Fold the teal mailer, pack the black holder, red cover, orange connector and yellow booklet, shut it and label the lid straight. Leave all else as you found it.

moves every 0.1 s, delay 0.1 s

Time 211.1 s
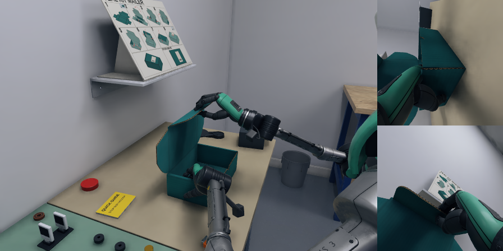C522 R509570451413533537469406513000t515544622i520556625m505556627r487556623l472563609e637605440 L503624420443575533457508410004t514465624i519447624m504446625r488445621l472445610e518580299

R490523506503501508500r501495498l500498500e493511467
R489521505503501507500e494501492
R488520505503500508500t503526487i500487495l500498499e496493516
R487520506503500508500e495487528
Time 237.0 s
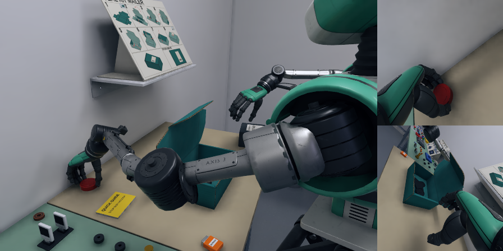C522 R556590493468595498426473439076t515501625i521592626m504593626r487593622l472594608e668546489 L418626440500600500591500458051t515489625i521424625m504422626r487424622l473421610e490572360

L500499500t501487499i499503500m500503499
Lt501478497i499507499m500506499
Lt501478496i499510498m501507498
Lt501478496i500514497m501511498r500503500l500502500
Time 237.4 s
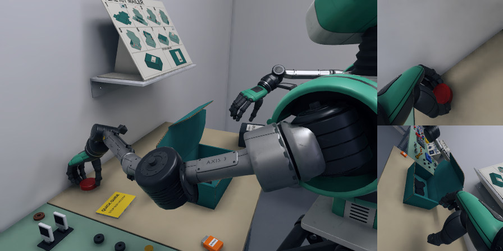C522 R556590493468595498426473439076t515501625i521592626m504593626r487593622l472594608e668546489 L419626440500600500591500458049t516486624i521423626m503421626r487427622l473425610e490572360

Lr500504499l500504500
hold
L500495500t500477496r500503499
L500489500
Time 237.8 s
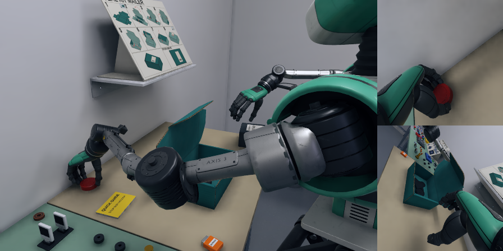C522 R556590493468595498426473439076t515501625i521592626m504593626r487593622l472594608e668546489 L419626440500600500591500458049t516487624i522424625m504422626r487429621l473428610e490572360

L500476500
L500469500
L500475500
hold
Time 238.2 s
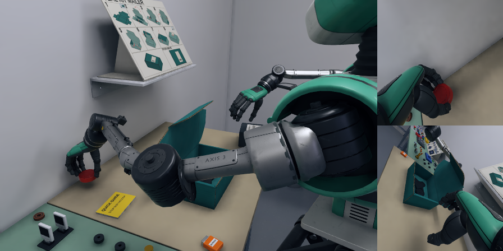C522 R556590493468595498426473439076t515501625i521592626m504593626r487593622l472594608e668546489 L419616440500600500591500458049t516487624i522424625m504422626r487430621l473429610e489570359

hold
hold
hold
L518498484e497503470
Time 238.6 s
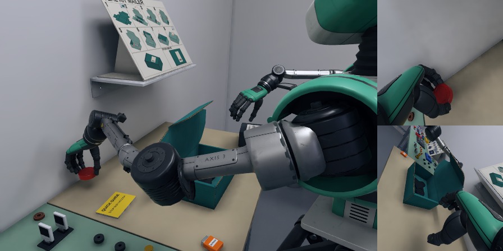C522 R556590493468595498426473439076t515501625i521592626m504593626r487593622l472594608e668546489 L419616440500600500591500458049t516487624i522424625m504422626r487430621l473429610e489569359

L537497468e497507444
L548495458500499499500e499505435
L550492462501498497500
L551488466501497494500
